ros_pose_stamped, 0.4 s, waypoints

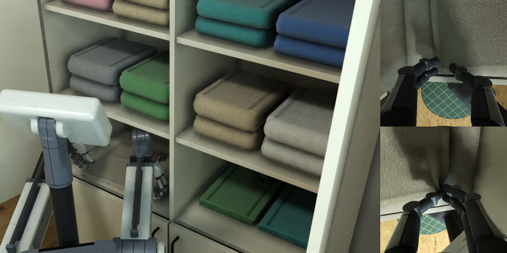R 438 -302 895, -7 -20 -98, -69 -69 19, 0, tips 0 -9 145, 12 6 147, -12 4 147. L 669 -43 899, 18 -17 -97, -70 -71 0, 19, tips 0 19 144, 12 -16 146, -12 -18 147. Camera -979 -85 2026, 84 -20 -51, -21 -98 2
right_pose: {position: {x: 0.4383, y: -0.3020, z: 0.8947}, orientation: {x: 0.920, y: -0.377, z: 0.008, w: 0.107}}
right_gripper: {position: 0.0000}
right_thumb: {thumb_x: 0.0000, thumb_y: -0.0091, thumb_z: 0.1449}
right_index: {index_x: 0.0115, index_y: 0.0055, index_z: 0.1470}
right_middle: {middle_x: -0.0115, middle_y: 0.0039, middle_z: 0.1472}
left_pose: {position: {x: 0.6695, y: -0.0430, z: 0.8986}, orientation: {x: 0.917, y: -0.378, z: 0.116, w: 0.046}}
left_gripper: {position: 0.0192}
left_thumb: {thumb_x: 0.0000, thumb_y: 0.0191, thumb_z: 0.1443}
left_index: {index_x: 0.0115, index_y: -0.0160, index_z: 0.1462}
left_middle: {middle_x: -0.0115, middle_y: -0.0183, middle_z: 0.1466}

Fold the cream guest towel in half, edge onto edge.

right_pose: {position: {x: 0.4368, y: -0.3016, z: 0.8892}, orientation: {x: 0.921, y: -0.383, z: -0.009, w: 0.062}}
right_gripper: {position: 0.0143}
right_thumb: {thumb_x: 0.0000, thumb_y: -0.0202, thumb_z: 0.1449}
right_index: {index_x: 0.0115, index_y: 0.0191, index_z: 0.1464}
right_middle: {middle_x: -0.0115, middle_y: 0.0191, middle_z: 0.1467}
left_pose: {position: {x: 0.6692, y: -0.0414, z: 0.8952}, orientation: {x: 0.921, y: -0.379, z: 0.086, w: 0.035}}
left_gripper: {position: 0.0360}
left_thumb: {thumb_x: 0.0000, thumb_y: 0.0268, thumb_z: 0.1450}
left_index: {index_x: 0.0115, index_y: -0.0262, index_z: 0.1471}
left_middle: {middle_x: -0.0115, middle_y: -0.0256, middle_z: 0.1473}
